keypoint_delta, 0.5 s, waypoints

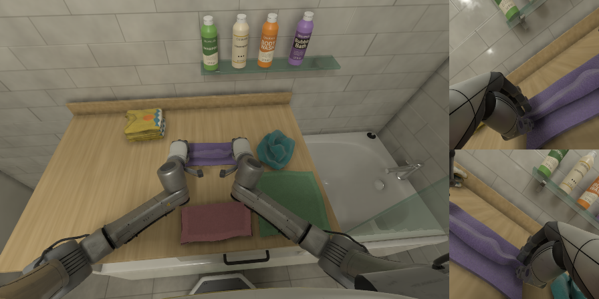R 48 697 504, -4 91 41, -7 -41 91, 7, tips 17 41 133, 24 64 135, 6 65 134, -11 63 131. L -162 698 493, -3 91 40, 8 41 -91, 14, tips 16 -36 134, 25 -66 135, 6 -66 135, -11 -66 131. Base. Head -5 52. Camera 1588, 0 80 60, 100 0 0

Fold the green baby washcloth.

R497489530506515424502519469t497486502i500510501m500510501r500511500 L497489530507512431505522463t498508500i500492500m500492500r500491500
